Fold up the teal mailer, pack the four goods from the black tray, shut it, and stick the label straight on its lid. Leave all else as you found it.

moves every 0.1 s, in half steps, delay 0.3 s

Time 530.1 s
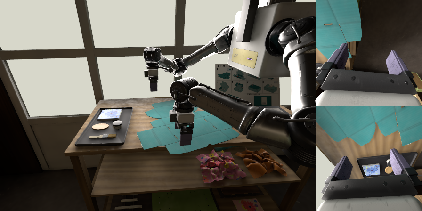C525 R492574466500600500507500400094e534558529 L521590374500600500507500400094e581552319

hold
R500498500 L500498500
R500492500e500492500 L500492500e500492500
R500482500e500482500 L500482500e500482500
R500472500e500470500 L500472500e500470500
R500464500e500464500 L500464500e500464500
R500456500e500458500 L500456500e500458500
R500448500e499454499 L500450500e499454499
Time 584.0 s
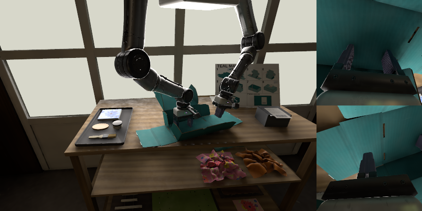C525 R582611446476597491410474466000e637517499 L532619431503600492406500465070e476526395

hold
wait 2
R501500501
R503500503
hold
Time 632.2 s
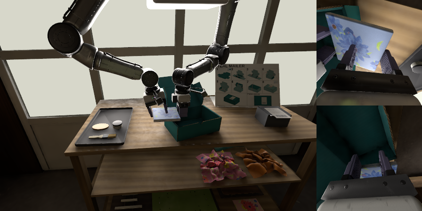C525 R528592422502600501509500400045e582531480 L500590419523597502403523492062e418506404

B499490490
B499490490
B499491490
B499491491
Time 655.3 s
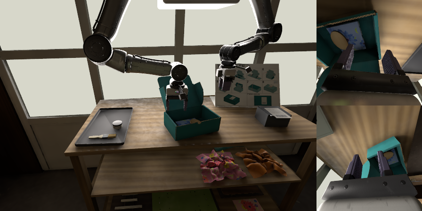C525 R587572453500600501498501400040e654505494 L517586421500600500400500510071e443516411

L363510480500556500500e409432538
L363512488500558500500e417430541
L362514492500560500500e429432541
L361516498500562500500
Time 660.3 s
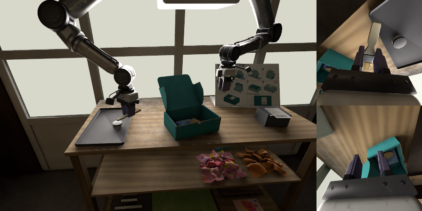C525 R587572453500600500498500400040e654505494 L468587411500600500420500559025e406490423

L641502542500446500500e608572470
L638502547500450500500e613568482
L634504551500454500500e619562488
L622512548501460499500e618550489
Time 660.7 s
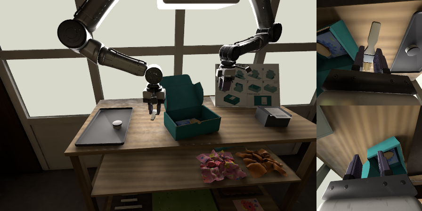C525 R587572453500600500498500400040e654505494 L498587416500600500401500512025e424506414

L607524541501466499500e608540496
L569548528500476500500e579528507
L534570515499488499500e551520515
L507584504e532516519
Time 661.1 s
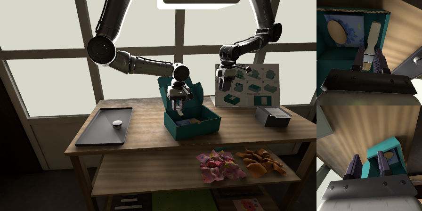C525 R587572453501600500498501400040e654505494 L526588426500600500402500479025e449519411

L500584500e528514520
L500574500e524512519
L500562500500500500510e524510516
L497542500500500500509e517508512
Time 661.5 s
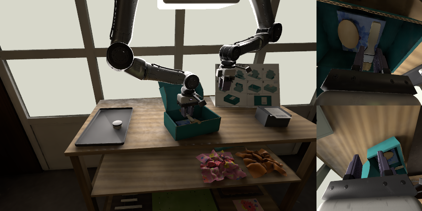C525 R587572453500600501498501400040e654505494 L535601430500600500405500468025e462523413

L500520500e508504506
L499508499
hold
L500500500
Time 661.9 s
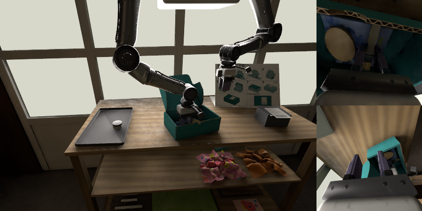C525 R587572453500600501498501400040e654505494 L535614430500600500405500468025e467526417

hold
hold
hold
L500482500
L500460500
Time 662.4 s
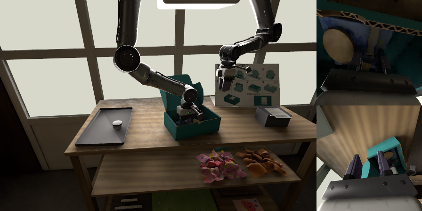C525 R587572453500600500498500400040e654505494 L535615430500600500405500468034e467526417

L499426499
L497402500e464484477
L487392496e455480477
L469398488e445474475
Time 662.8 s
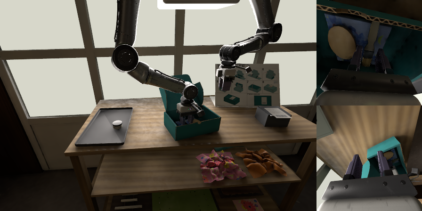C525 R587572453500600500498500400040e654505494 L535610430500600500405500468034e465525416

L428430469e418460473
L389466455e391446477
L364490449e379436484
L358498451501500501540e380428494
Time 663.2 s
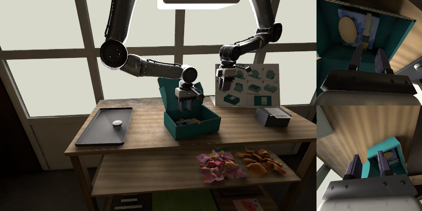C525 R587572453500600500498501400040e654505494 L531588428501600500405501468034e456521411

L358506465e385426508
L355510482e394424523
L354516508e402428534
L355518526e413430543
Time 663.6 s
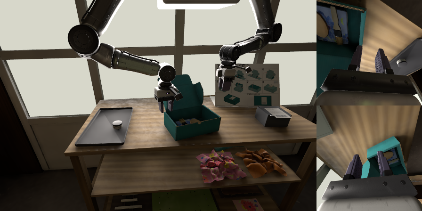C525 R587572453500600500498500400040e654505494 L504586418500600500405500468034e433509407

L359522542e424436548
L364522549e436440551
L371522550
L382520545
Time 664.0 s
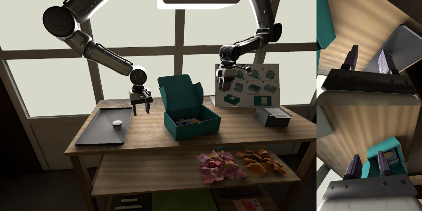C525 R587572453500600501498501400040e654505494 L474589420500600500405500468056e413494413

L412516533
L443510522
L474506511
hold
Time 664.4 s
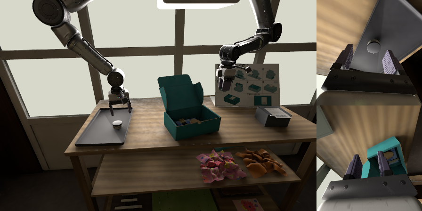C525 R587572453500600501498501400040e654505494 L448594429500600500405500468074e401482422

hold
hold
L498518507500500500496
L496540515
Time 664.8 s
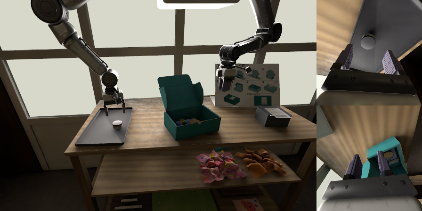C525 R587572453500600500498501400040e654505494 L443595431500600500405500468074e399480424

L495568521
L497584520
L498582513
L500568506500500500462
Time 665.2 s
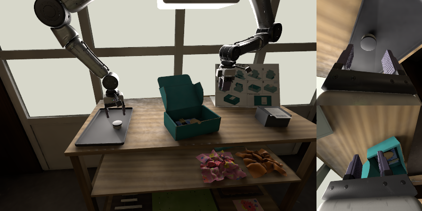C525 R587572453500600501498501400040e654505494 L443600433500600500405500468070e401483425

L497542500
L499520499e508514509
hold
hold
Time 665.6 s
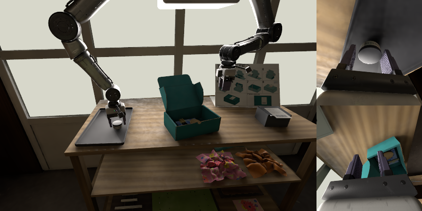C525 R587572453500600501498501400040e654505494 L442616435500600500405500468057e408495426

hold
hold
L500486500
L500462500
L499424499
